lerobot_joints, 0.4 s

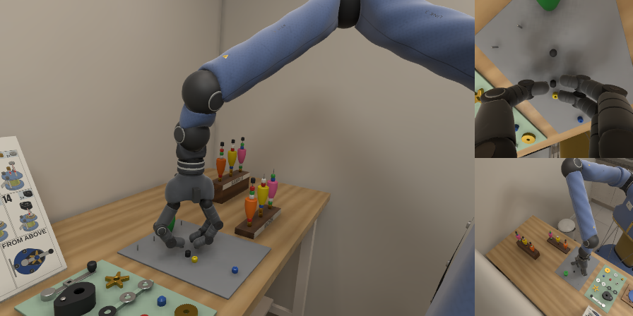R joints 119 -1 -122 105 -51 20 -69, 642 170 27, -1 0 -100, -11 -99 0, 15, tips 0 -19 159, 15 18 160, -15 18 160. Torso joints 627. Base. Camera 44 453 393, 81 -55 -22, -54 -84 7
{"j1.pos": 118.8, "j2.pos": -1.3, "j3.pos": -122.5, "j4.pos": 105.1, "j5.pos": -51.3, "j6.pos": 19.9, "j7.pos": -68.6, "grip.pos": 10, "thumb_x.pos": 0.0, "thumb_y.pos": -19.3, "thumb_z.pos": 158.5, "index_x.pos": 15.2, "index_y.pos": 17.8, "index_z.pos": 160.3, "middle_x.pos": -15.2, "middle_y.pos": 17.7, "middle_z.pos": 160.1, "t1.pos": 627.0, "forward.pos": 0.0, "left.pos": 0.0, "turn_left.pos": 0.0}

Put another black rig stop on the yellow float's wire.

{"j1.pos": 117.4, "j2.pos": -1.7, "j3.pos": -123.2, "j4.pos": 104.7, "j5.pos": -51.0, "j6.pos": 18.8, "j7.pos": -68.8, "grip.pos": 10, "thumb_x.pos": 0.0, "thumb_y.pos": -19.2, "thumb_z.pos": 158.6, "index_x.pos": 15.2, "index_y.pos": 17.9, "index_z.pos": 160.2, "middle_x.pos": -15.2, "middle_y.pos": 17.9, "middle_z.pos": 160.0, "t1.pos": 627.0, "forward.pos": 0.0, "left.pos": 0.1, "turn_left.pos": 0.0}
